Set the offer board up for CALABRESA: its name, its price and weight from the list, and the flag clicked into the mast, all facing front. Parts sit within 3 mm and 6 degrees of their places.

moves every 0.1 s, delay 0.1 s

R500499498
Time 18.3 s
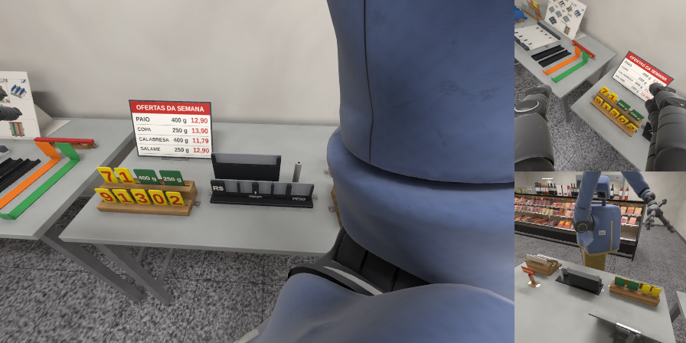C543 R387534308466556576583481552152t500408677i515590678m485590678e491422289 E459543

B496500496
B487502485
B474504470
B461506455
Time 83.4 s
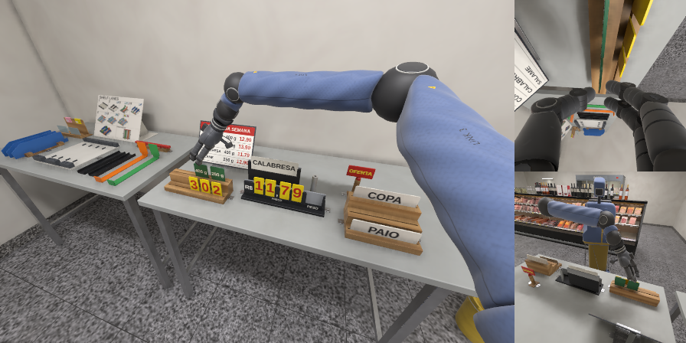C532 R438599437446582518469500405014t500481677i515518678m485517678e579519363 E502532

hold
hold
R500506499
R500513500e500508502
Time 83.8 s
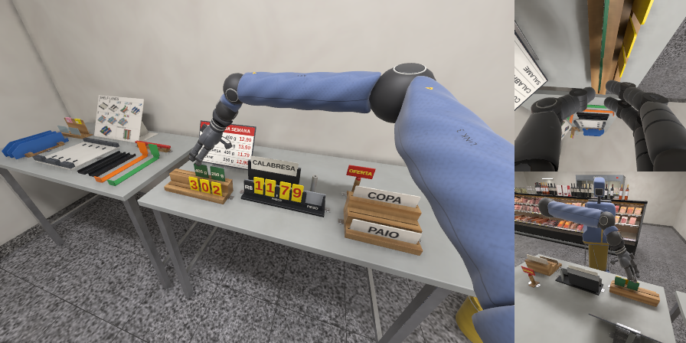C532 R438599437446582518469500405014t500481677i515518678m485517678e579520363 E502532

R500516500e499511503
R499514499e499511503
R499514498e499511503
R499512498e500509502
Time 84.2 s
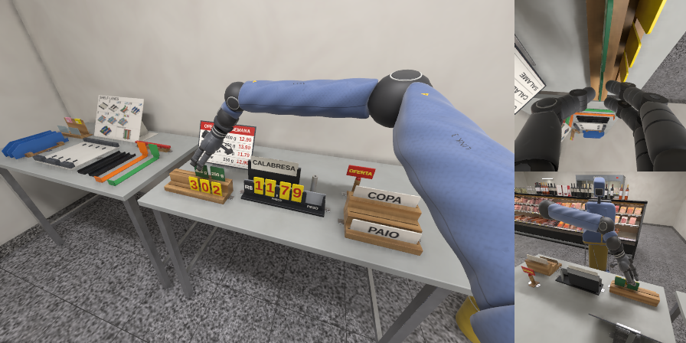C532 R438606437446582518468500405014t500481677i515518678m485517678e579523364 E502532

R499507499
hold
hold
hold
Rt500506500i500495500m500495500
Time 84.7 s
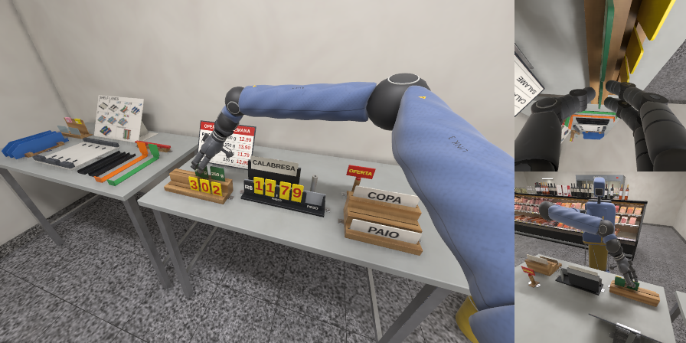C532 R438608437446582518468500405014t500481677i515518678m485517678e579524364 E502532

hold
Rt500506500i500495500m500495500
Rt500506500i500494500m500495500
Rt500506500i500495500m500495500
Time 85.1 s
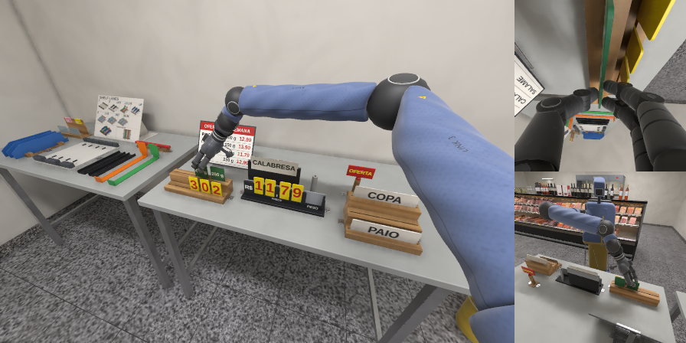C532 R438608437446582518468500405002t500488677i515512678m485512678e579524364 E502532

Rt500501499i500499500m500498500
Rt500505497i500496498m500497498
Rt500510495i500493497m500494497
Rt500513494i500491496m500492496
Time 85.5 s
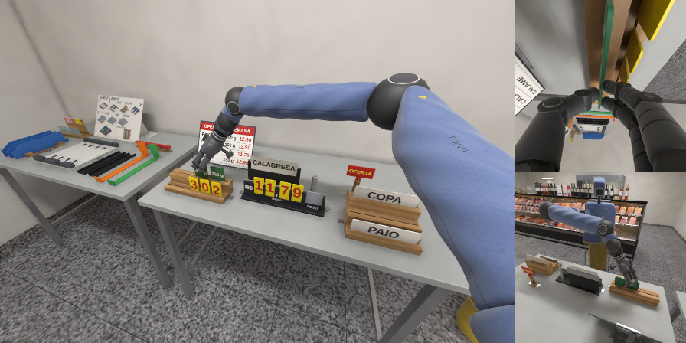C532 R438608437446582518468500405000t500489677i515511678m485511678e579524364 E502532

hold
R499494499i500491496m500491497
R499486498t500512495
R498476496
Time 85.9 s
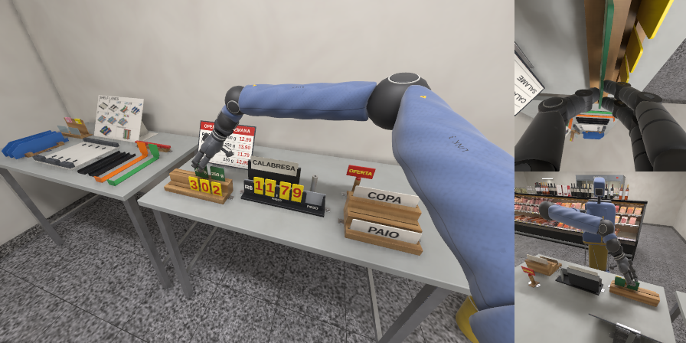C532 R438606437446582518468500405000t500489677i515511678m485511678e579523364 E502532

R497468491
R500463486501500500500
R506461482e513477491
R520470480e524482490
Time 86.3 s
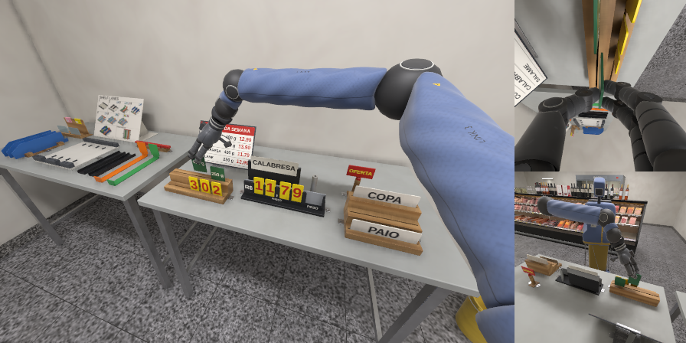C532 R439591432446582519468501405000t500490677i515511678m485511678e582514361 E502532

R535483480500499499500e537491489
R546495482e546500488
R548499483501499500500e547502487
R548500482e548503485
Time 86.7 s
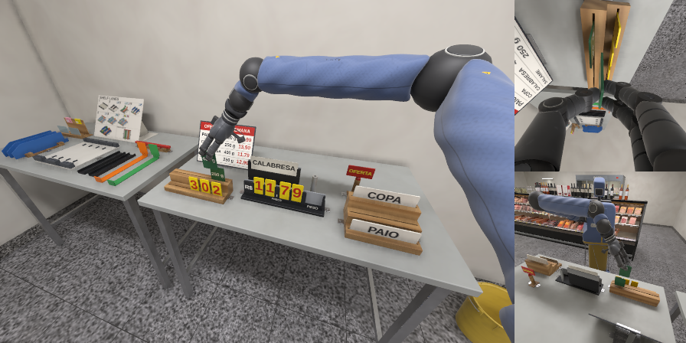C532 R457587424446582520469503405000t500490677i515511678m485511678e600511355 E502532

R547499482
R546499482500499499500
R546500483
R546500483e541503479
